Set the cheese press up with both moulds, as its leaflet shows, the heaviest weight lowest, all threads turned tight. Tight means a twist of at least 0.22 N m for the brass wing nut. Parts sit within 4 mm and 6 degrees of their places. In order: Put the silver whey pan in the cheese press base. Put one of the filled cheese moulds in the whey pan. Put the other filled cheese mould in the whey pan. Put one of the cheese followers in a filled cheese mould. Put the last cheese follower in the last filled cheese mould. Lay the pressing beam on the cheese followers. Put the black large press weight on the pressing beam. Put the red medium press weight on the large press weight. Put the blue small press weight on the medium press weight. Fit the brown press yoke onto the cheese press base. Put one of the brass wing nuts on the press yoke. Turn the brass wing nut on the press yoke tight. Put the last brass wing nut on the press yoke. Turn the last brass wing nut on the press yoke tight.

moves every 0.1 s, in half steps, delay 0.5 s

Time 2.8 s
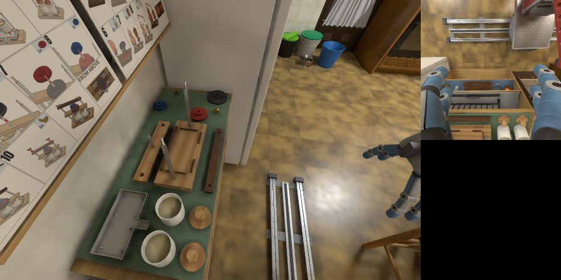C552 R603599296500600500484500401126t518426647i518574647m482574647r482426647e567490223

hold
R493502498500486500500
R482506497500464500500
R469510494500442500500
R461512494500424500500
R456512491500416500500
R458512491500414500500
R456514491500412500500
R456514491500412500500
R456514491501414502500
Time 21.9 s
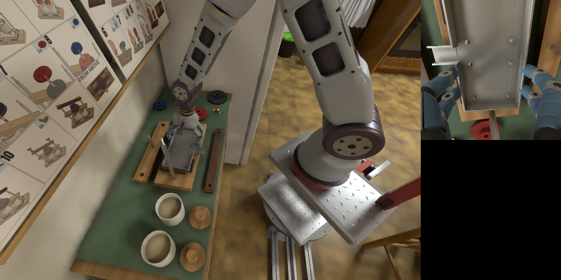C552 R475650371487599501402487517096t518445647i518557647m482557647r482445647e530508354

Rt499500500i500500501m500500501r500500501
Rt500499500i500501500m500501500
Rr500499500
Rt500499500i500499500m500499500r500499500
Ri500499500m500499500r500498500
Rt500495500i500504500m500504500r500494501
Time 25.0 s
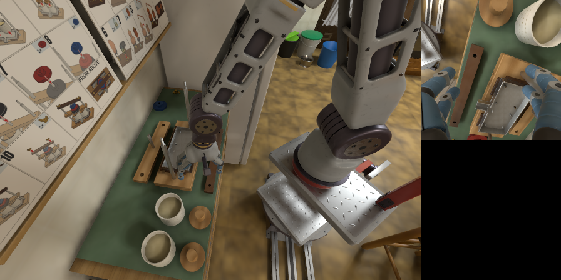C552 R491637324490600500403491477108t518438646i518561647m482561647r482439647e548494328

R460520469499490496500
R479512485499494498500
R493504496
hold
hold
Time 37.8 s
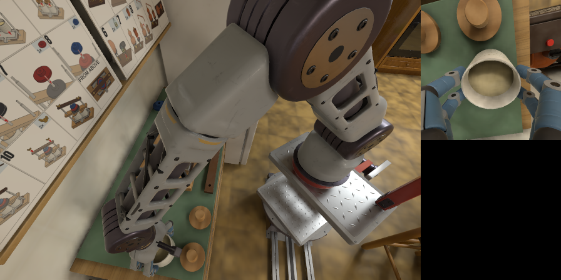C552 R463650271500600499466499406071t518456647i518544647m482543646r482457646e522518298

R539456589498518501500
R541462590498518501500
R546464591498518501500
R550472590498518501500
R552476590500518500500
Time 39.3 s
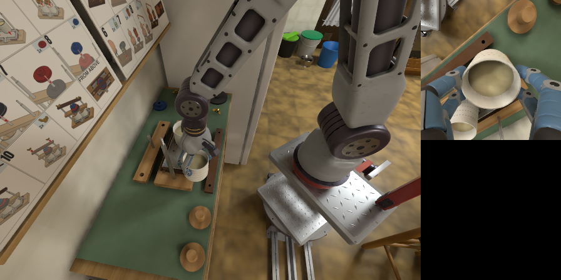C552 R489631333495600495428493431069t519458646i518543646m482542646r482458646e550493333

R472504495
R491500496
R500498500500500500500
R500498500
hold
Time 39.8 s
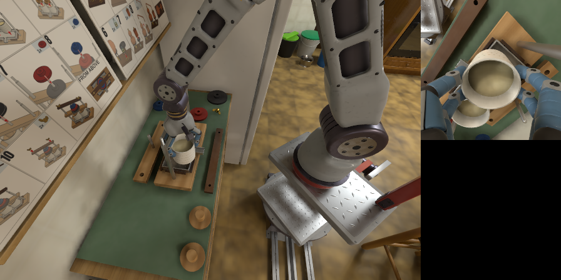C552 R475634349499600498414498448069t519458646i518543646m482542646r482458646e537500340

R500498500
R498504501
R497508503
R497512503
R500514500
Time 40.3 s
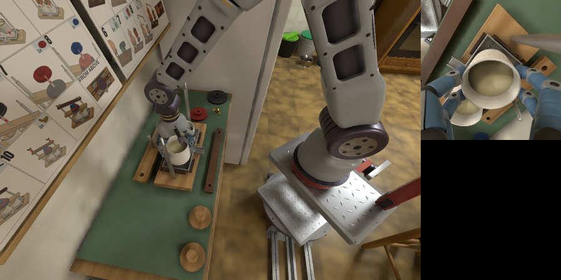C552 R471634348500600500413499450069t519458646i518543646m482542646r482458646e535502339

R500516500
R500514500
R500512500
R502510499
R500506500
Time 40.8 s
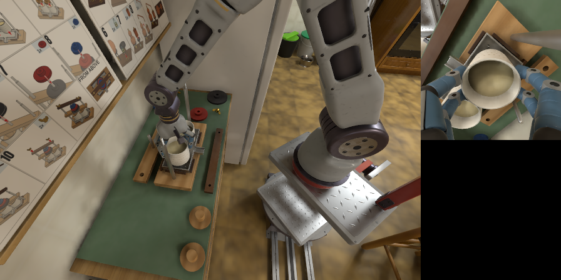C552 R471637349499600500413499450069t519458646i518543646m482542646r482458646e533503339

R500504500
hold
hold
R500502500t499520497i501470494m501470494r501529494
Rt500499500i500499500m500499500r500500501
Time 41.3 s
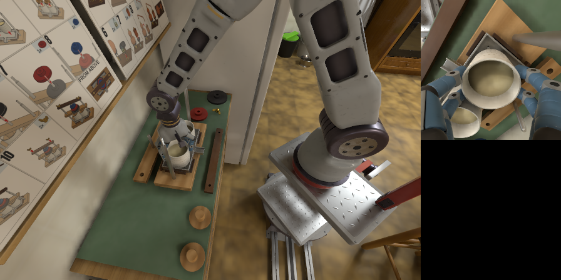C552 R471641349500600500413499450069t519458646i518543646m482542646r482458646e531505340

Ri500501500m500501500
Rr500499500
Rt500501500
Rt500499500i500500501m500500501
Rt500496500i500504500m500504500r500496500
Rt500492500i500508500m500508500r500491500
Rt499493500r500491500
Rt499496500i500503500m500504500r500495500
Rt499500500r500499500
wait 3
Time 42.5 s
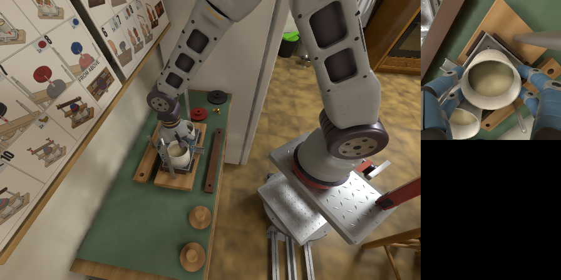C552 R471641349499600500413499450082t519451646i518549647m482548647r482452647e530505340

R499492498500498500500t500502500i500498500m500498500r500502500
R499480498t500506500i500495500m500494500r500505500
R502470499499498502500t500509500i500492500m500491500r500508500
R504464501t500510500i500490500m500489500r500511500
R509454504500496500500t500507500i500489500m500489500r500511500
R519446501500494500500t500493500i500488500m500501500r500512500
R544446494498492501500i500488500r500512500
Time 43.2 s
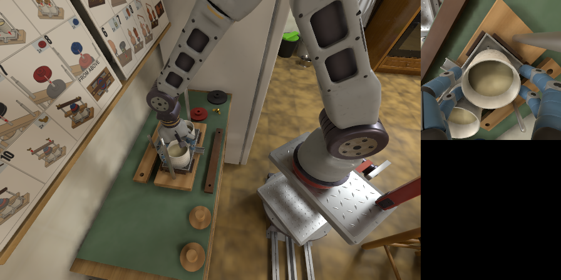C552 R471640348499600500414499449086t518449646i518551647m482551646r482448647e530505340

R567456481498490501500t500515498i500482496m500480496r500518496
R573478457500490500500t500502500i500499500m500498500r500501500
R564500432500488500500t500503500i500501500m500497500r500499500
R545516415499488498500t500498501i500504502m500502502r500496502
R531524409501488498500t500506501m500495501
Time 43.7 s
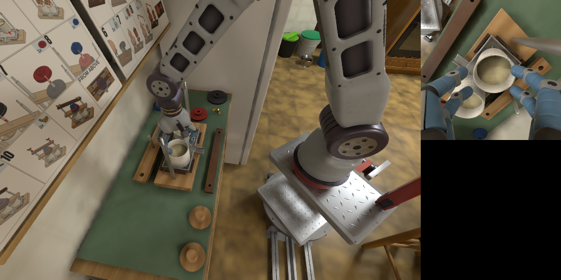C552 R474628349498600499416498446066t518455646i518537647m482541647r482463647e539499339

R515530405501488498500t500510500m500495500
R509532404500490500500t500505500m500496500
R504538408499490498500t500505500
R502544410499490498500t500512497i500482495m500481495r500518495
R499552419498490501500t500502500i500499500m500499500r500501500
